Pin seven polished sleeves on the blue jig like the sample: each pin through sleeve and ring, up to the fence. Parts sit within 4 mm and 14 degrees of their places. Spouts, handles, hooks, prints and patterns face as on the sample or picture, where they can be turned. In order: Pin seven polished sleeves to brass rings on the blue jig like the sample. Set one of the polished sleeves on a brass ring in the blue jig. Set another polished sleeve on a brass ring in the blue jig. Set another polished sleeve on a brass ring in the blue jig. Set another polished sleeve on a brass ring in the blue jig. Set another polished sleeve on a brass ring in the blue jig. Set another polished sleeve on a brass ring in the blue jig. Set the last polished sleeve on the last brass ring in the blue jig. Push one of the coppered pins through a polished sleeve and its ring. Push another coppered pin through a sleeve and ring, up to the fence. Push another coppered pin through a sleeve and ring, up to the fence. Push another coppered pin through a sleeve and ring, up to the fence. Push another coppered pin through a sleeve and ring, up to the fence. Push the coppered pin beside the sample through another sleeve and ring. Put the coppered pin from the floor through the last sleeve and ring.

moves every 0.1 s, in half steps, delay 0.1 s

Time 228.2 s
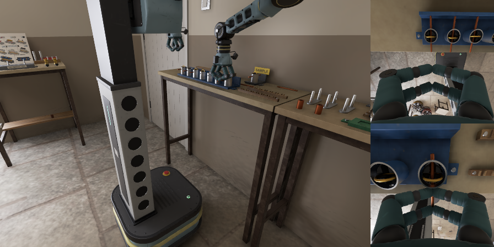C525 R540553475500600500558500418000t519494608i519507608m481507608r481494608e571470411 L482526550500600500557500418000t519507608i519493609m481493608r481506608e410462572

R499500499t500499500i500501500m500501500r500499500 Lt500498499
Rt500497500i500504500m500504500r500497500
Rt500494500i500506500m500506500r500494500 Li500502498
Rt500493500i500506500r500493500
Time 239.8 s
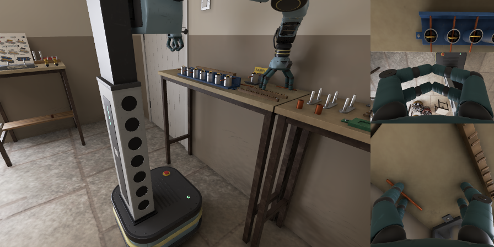C525 R603558471500600501400500501107t519439631i519562631m481561631r481439631e570473407 L482526550500600500557500418000t519506609i519493609m481493608r481506608e410463572

R496456484500474500500
R496440476500454500500t500505500m500495500r500505500e500468469
R506446472500432500500t500504500i500496500m500496500r500505500e500470475
R517464475499418499500t500502500i500498500m500498500r500502500
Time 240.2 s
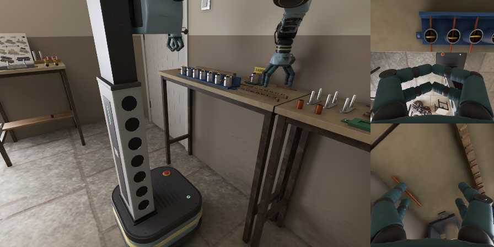C525 R602552469500600501401500489096t519444631i519557631m481557631r481444631e570470403 L483526550500600500557500418000t519506609i519493609m481493608r481506608e410462572

R528488483499420499500t500503501i500496501m500496501r500504501
R533506493499432499500t500502500i500498500m500498500
R527518499499454499500t500503501i500496501m500496501r500504501
R517522500t500501500i500499500m500499500r500501500
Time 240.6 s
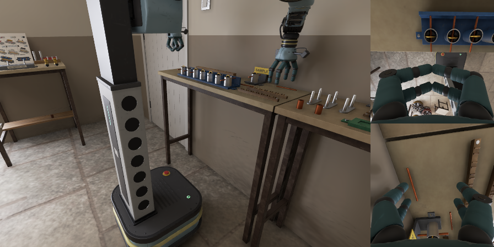C525 R606548465500600501413500451091t519447631i519554632m481554632r481447631e570468402 L482526550500600500557500418000t519506609i519493609m481493608r481506608e410462572

R507516499499490499500t500499499i500500499m500501499r500499499
Rt500498499m500501499r500498499
hold
hold
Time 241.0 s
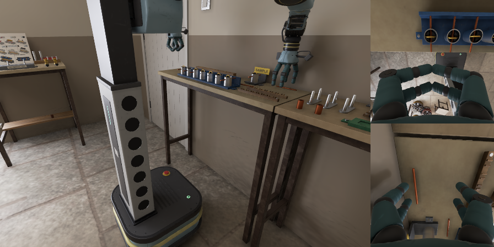C525 R609551466500600500421500438089t519448631i519553631m481553631r481448631e570470405 L482526550500600500557500418000t519506609i519493609m481493608r481506608e410462572

hold
R497506500500502500500
R496514501
R496520501503504500500
R496522501
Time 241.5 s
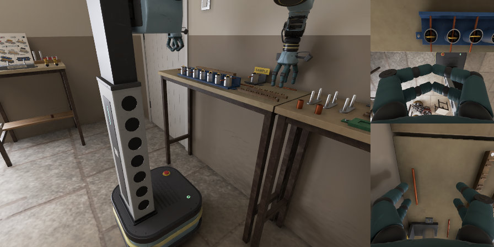C525 R609552466500600500421500439090t519447631i519553631m481553631r481447631e570470405 L482526550500600500557500418000t519506609i519493609m481493608r481506608e410462572

R497522500 Lr500499499
R499518499500500500500
R499514499
hold
